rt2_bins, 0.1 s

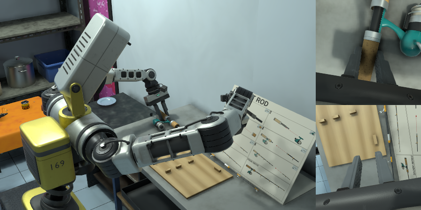R 504 -190 168, -3 34 -94, 100 -2 -4, 26. L 596 329 19, 14 -39 -91, -98 7 -18, 25. Base. Camera -353 -1099 936, 48 75 -45, 83 -55 -3

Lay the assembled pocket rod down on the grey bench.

0 128 128 128 128 128 128 196 128 128 128 128 128 128 170 128 128 128
